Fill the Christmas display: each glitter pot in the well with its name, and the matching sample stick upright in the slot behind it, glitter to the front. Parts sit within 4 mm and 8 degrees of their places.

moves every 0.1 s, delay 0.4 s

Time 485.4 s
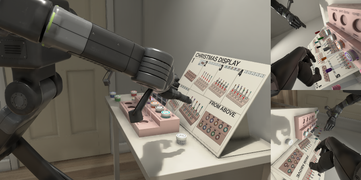C515 R529549403576550540453500588026t515519625i515575626m506543574r490540566l479539559e438490345 L520549485591535521476505597009t518470606i518436608m507457574r490460566l479461560e461541577

L520511548494501520500
L516513549494500519500
L514515549494500519500
L513517549494500519500
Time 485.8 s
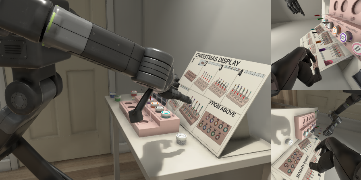C515 R529549403576550540453500588026t515519625i515575626m506543574r490540566l479539559e438490345 L532552503578560517475506597009t518470606i518436608m507457574r490460566l479461560e458524592

L512519548494500520500
L511521548494500520500
L509522545494500519500
L507524544494501519500
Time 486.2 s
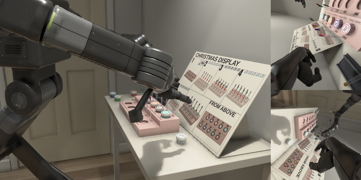C515 R529549403576550540453500588026t515519625i515575626m506543574r490540566l479539559e438490345 L538557521562578512474506596009t518470606i518436608m507457574r490460566l479461560e454513598

L505526543494501519500
L504529541495501519500
L502532536495500518500
L501531527496500514500
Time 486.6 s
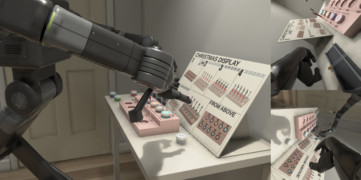C515 R529549403576550540453500588026t515519625i515575626m506543574r490540566l479539559e438490345 L542568543536593504472507596009t518470606i518436608m507457574r490460566l479461560e454511599

L499528519498500511500
L499519509499500506500
L499510504
L498504501
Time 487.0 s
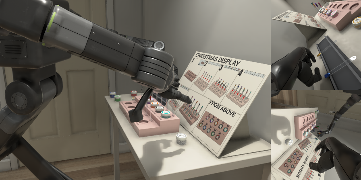C515 R529549403576550540453500588026t515519625i515575626m506543574r490540566l479539559e438490345 L543579557513599496471508595009t518470606i518436608m507457574r490460566l479461560e459516594

L499500500501500500500
hold
hold
L499499500
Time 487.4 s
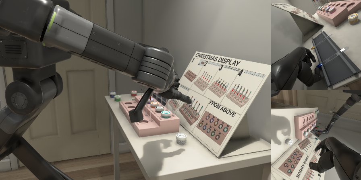C515 R529549403576550540453500588026t515519625i515575626m506543574r490540566l479539559e438490345 L542588562503600493470508595009t518470606i518436608m507457574r490460566l479461560e464521589

hold
hold
L498498499
hold
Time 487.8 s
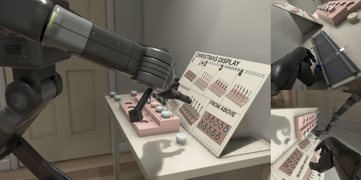C515 R529549403576550540453500588026t515519625i515575626m506543574r490540566l479539559e438490345 L542589562502600493470507595009t518470606i518436608m507457574r490460566l479461560e464521589

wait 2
L499504500
L499509499t500499500
L499509499t500497499i500503499r500500499l500500499
L500505499t500498500i500502500r499500500l501500500
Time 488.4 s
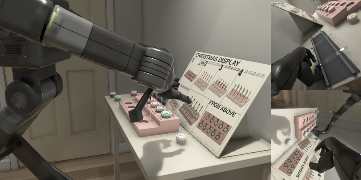C515 R529549403576550540453500588026t515519625i515575626m506543574r490540566l479539559e438490345 L542588562502600493470507595009t518470606i518436608m507457574r490460566l479461560e463521589

L499502500t500498499i500503499r500500499l500500499
Lt500500501i500500501r500500501l500500501
Li500499500
Lt500499500i501503500
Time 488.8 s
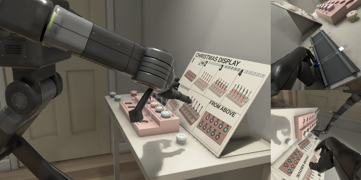C515 R529549403576550540453500588026t515519625i515575626m506543574r490540566l479539559e438490345 L542591562502600493470507595008t518470606i518436608m507457574r490460566l479461560e464522588

Lt500496500i501505500
Lt500495500
Li500505500
Lt500501499i500502499r500500499l500500499
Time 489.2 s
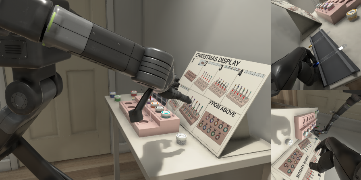C515 R529549403576550540453500588026t515519625i515575626m506543574r490540566l479539559e438490345 L542592562502600493470507595006t518468607i518438608m507457574r490460566l479461560e464523588

Lt500499497i500504497m500500499r500500498l500500498
Lt501496496i501506496m500500497r500500497l501500497
Lt501494497i501505497r500500497
Lt501494498i501506498m500500497r500500497l501499497
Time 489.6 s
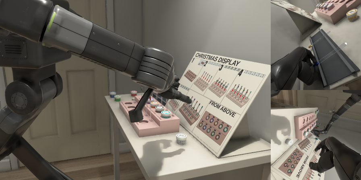C515 R529549403576550540453500588026t515519625i515575626m506543574r490540566l479539559e438490345 L542592562502600493470507595001t518465607i518442609m507457574r490460566l479461560e464523588

Lm500500497r500500497
Lm500500497r500500497l501500498
Lt500494498i501506497m500500497r500500497l500500498
Le502496501
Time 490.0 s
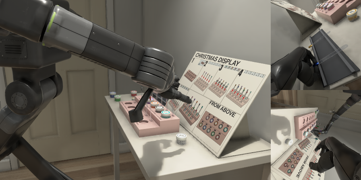C515 R529549403576550540453500588026t515519625i515575626m506543574r490540566l479539559e438490345 L542592562502600493470507595001t518466605i519443607m507457571r490460563l479461557e464523588

L500497500m500500497r500499497l500500498
L500495500
L499493499m500500497l500499498
L499491499
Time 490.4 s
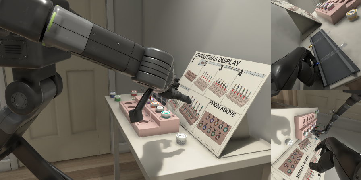C515 R529549403576550540453500588026t515519625i515575626m506543574r490540566l479539559e438490345 L542592562502600493470507595000t518465606i518443608m507457568r490460560l479460554e464522588

L499492500m500499498r499499499
L499494500
L499496500l500499499
Lm500499499r500499499
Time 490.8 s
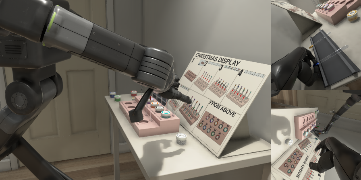C515 R529549403576550540453500588026t515519625i515575626m506543574r490540566l479539559e438490345 L542591562502600493470507595000t517465606i518443608m507456565r490459558l479460552e464521588

hold
hold
L498492498
L497485496
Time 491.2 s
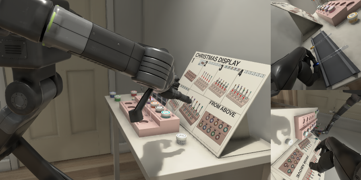C515 R529549403576550540453500588026t515519625i515575626m506543574r490540566l479539559e438490345 L542589562502600493470507595001t517465606i518443608m507456563r490458557l478459551e464520589

L496473492500500498500
L495465487501500496500
L493459482502500493500
L491459477503499489500
L489460474503499486500
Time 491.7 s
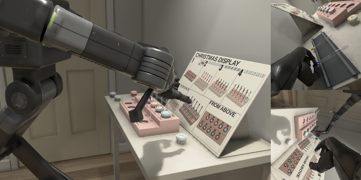C515 R529549403576550540453500588026t515519625i515575626m506543574r490540566l479539559e438490345 L542586561502600493470507595001t517465606i518443608m507455562r490458556l478458551e463519590

L489461472504500485500
L489462471504500485500
L490463469504500485500
L490465468504500484500
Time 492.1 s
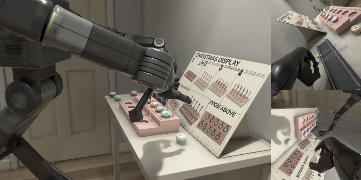C515 R529549403576550540453500588026t515519625i515575626m506543574r490540566l479539559e438490345 L539569553515599497470507595001t517465606i518443608m507455562r490458556l478458551e454510599

L490466467504500484500
L490467467503500484500
L491468465503500485500e504495499
L491470464504500485500
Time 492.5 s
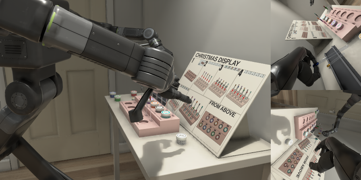C515 R529549403576550540453500588026t515519625i515575626m506543574r490540566l479539559e438490345 L536553541536593504472507596001t517465606i518443608m507455562r490458556l478458551e448504603

L492472464504500484500
L493473462504499484500
L493475461504499484500
L493477459505499484500
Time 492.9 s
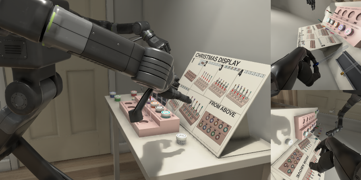C515 R529549403576550540453500588026t515519625i515575626m506543574r490540566l479539559e438490345 L534541529554584508473508596001t517465606i518443608m507455562r490458556l478458551e448503603

L492482458505500484500
L492489457504500484500
L490498457504500484500
L486508462504499484500e524530464
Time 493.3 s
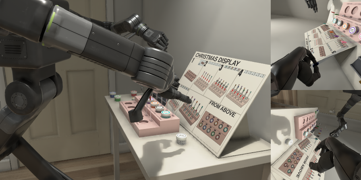C515 R529549403576550540453500588026t515519625i515575626m506543574r490540566l479539559e438490345 L531529512573567514474508596001t517465606i518443608m507455562r490458556l478458551e459508596

L481518467505499484500e515533467
L477526477504499484500e502536476
L472532485504500484500
L469533495504500484500
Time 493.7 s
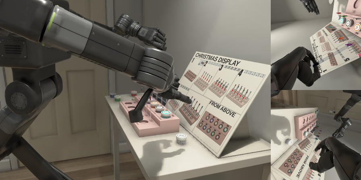C515 R529549403576550540453500588026t515519625i515575626m506543574r490540566l479539559e438490345 L528525494586548518476507597001t517465606i518443608m507455562r490458556l478458551e472518582

L466533502505500484500
L466530508504499485500
L468528510504499486500
L475524510503499488500e478513507
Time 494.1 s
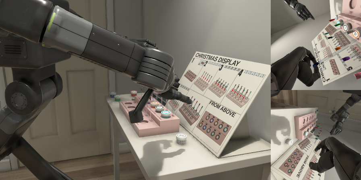C515 R529549403576550540453500588026t515519625i515575626m506543574r490540566l479539559e438490345 L519536485594527521476507597001t517465606i518443608m507455562r490458556l478458551e469534575

L482521508503500491500
L490514505501500495500
L495510502501500498500
hold
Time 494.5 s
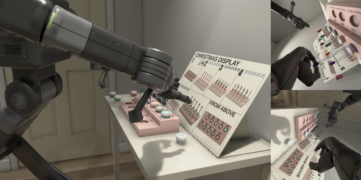C515 R528549403576550540453500588026t515519625i515575626m506543574r490540566l479539559e438490345 L505548487597507523477506597001t517465606i518443608m507455562r490458556l478458551e458543578

L500501501
hold
hold
hold
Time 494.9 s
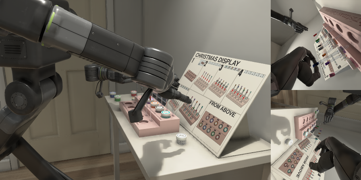C515 R528549403576550540453500588026t515519625i515575626m506543574r490540566l479539559e438490345 L502554489597500523477505597001t517465606i518443608m507455562r490458556l478458551e455544579

hold
hold
L501500501
hold
hold
Lt502495499i502506496r500499499
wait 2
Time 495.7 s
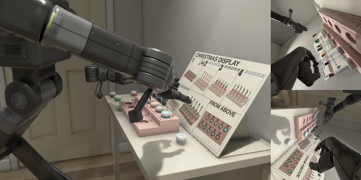C515 R528549403576550540453500588026t515519625i515575626m506543574r490540566l479539559e438490345 L502554489597500523477505597001t517465606i518443608m507455562r490458556l478458551e455544579

L501500501
L503501502
L504501502
L503503502
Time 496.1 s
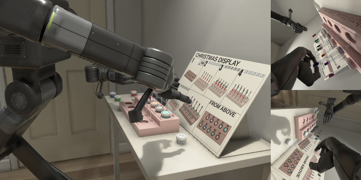C515 R528549403576550540453500588026t515519625i515575626m506543574r490540566l479539559e438490345 L502554489597500523477505597001t518465606i520443608m507455562r490457556l478458551e455544579

L501504501
L500505501
L498505500500500499500
L497506501
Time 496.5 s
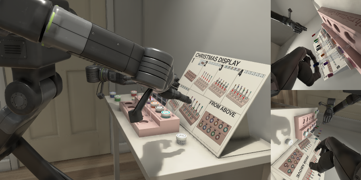C515 R528549403576550540453500588026t515519625i515575626m506543574r490540566l479539559e438490345 L503554489597500523477505597001t518465607i520444607m507455562r490457556l478458551e455544579

L497505501499500498500
L497505501499500498500
L497505501500500497500
L497505502
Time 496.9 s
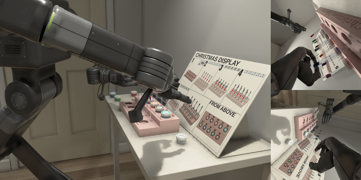C515 R528549403576550540453500588026t515519625i515575626m506543574r490540566l479539559e438490345 L503557490597499523477505597001t518466607i520444607m507455562r490457556l478458551e454545579

L497505502500500498500
L498505501t501494497i500506497
L499505500
L499504500
